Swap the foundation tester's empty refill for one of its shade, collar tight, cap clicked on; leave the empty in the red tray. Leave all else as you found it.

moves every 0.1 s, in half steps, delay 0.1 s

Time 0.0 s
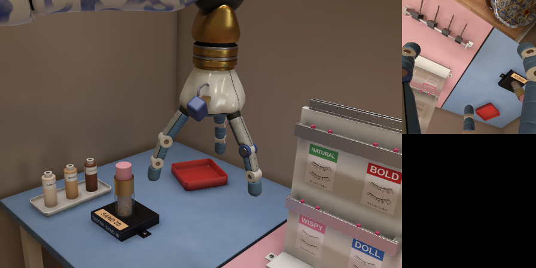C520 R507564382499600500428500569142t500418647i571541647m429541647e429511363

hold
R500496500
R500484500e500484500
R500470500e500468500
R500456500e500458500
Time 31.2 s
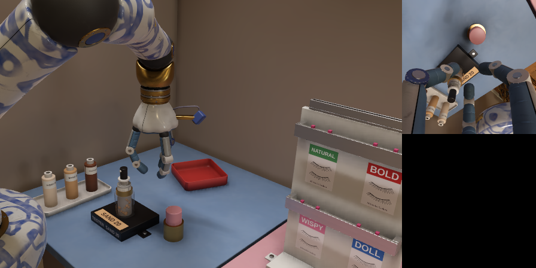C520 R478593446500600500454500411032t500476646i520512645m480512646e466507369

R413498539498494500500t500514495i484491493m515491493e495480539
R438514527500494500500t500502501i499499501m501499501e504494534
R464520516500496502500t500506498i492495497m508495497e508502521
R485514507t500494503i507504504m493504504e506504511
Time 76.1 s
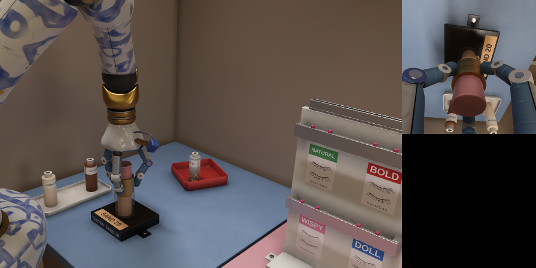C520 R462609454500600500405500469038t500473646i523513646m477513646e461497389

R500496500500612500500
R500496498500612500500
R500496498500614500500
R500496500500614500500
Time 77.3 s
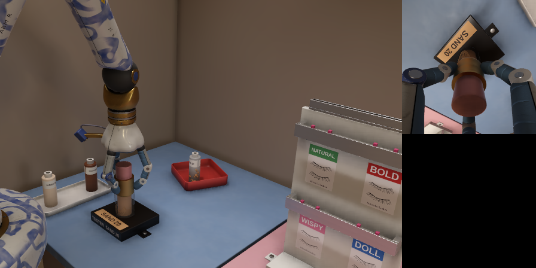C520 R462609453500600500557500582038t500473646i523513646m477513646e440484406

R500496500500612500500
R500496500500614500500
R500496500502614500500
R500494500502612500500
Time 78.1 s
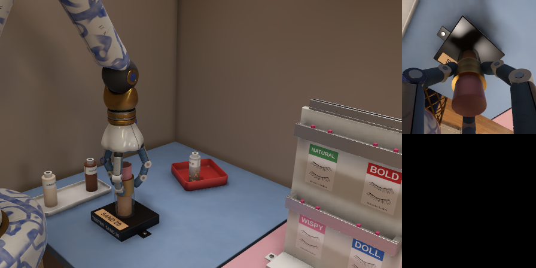C520 R462610453500600500583500444038t500473646i523514646m477513646e432483413

R500494500502614500500
R500494500500610500500
R502494500500594500500
R502494500500576500500i464485478m532479478
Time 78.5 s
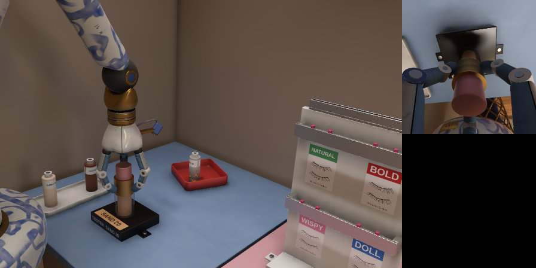C520 R462610453500600500506500400038t500473646i524512646m478515646e429482416

R502494500502556500500
R502496500500540500500i461489477m529475478
R500496500500522500500t500525488i462491478m528472478
Rt500524488i462493479m526470479
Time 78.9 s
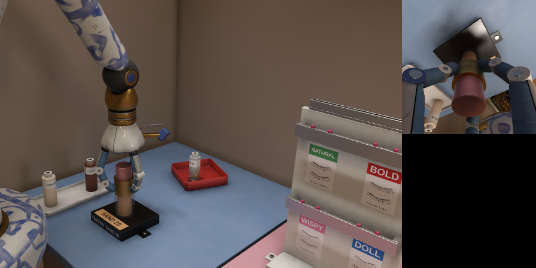C520 R462610453500600500470500405038t500474645i525508646m481521645e428482418

Ri462494479m524468479
Rt500523489i463495480
Rt500518492i470493485m522475484
Rt500506498i490498497m507492497
Rt500499500i501500500m500501500
Rt500499500i501500500m499501500
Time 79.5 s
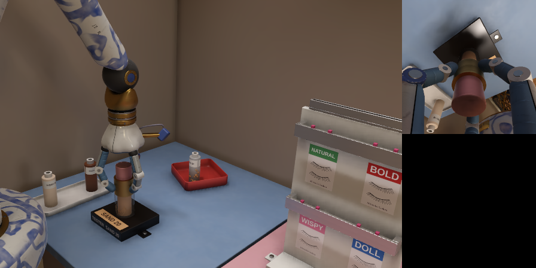C520 R462610453500600500469500405039t500473646i525509646m481521646e428482418

Rt500499500i501501500m498500500
Rt500498500i501501500m498500500
Rt500495500i504504500m495500500
Rt500494500i503506500m493498500
Rt500496501m493496501
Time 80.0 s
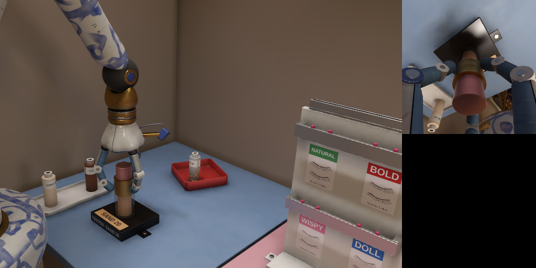C520 R462609454500600500469500405048t500469646i529512646m477522646e427482418

Ri500504500
R500496498t500497500i502503500m495499500
R500484498t500491500i507506500m492503500
R500466500t500486500i512508500m487506500
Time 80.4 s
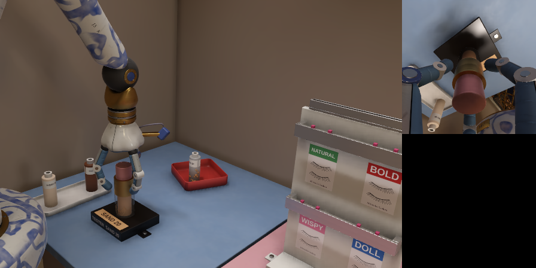C520 R462609453500600500469500405054t500465646i530517647m471519647e427482417

R500444500t500484500i514509500m486507500
R500428500i510506500
R500422500
R500424500m497501500
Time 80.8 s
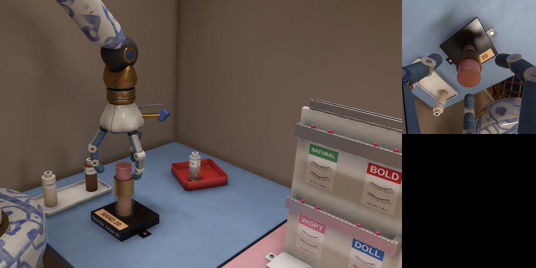C520 R462598453500600500469500405086t500449646i544525647m457525647e421479411

R500438500
R498456500
R500476500
R500492500
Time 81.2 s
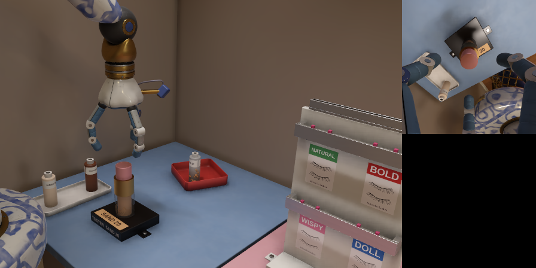C520 R462584453500600500469500405090t500447646i546526647m454526647e415476405

hold
hold
hold
hold
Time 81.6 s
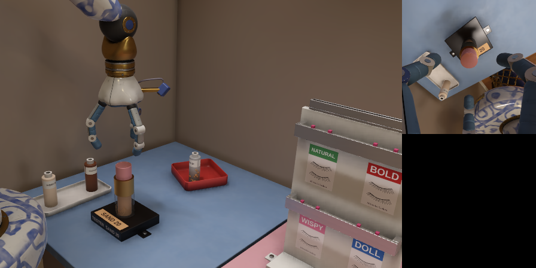C520 R462584453500600500469500405090t500447646i546526647m454526647e415476404

hold
hold
hold
hold
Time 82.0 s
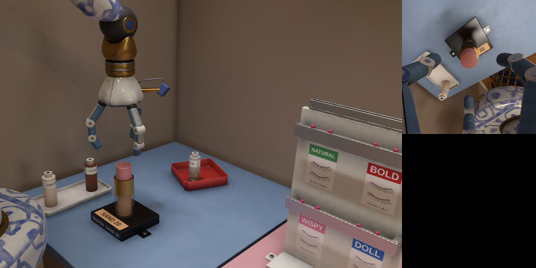C520 R462584453500600500469500405090t500447646i546526647m454526647e415476404

done
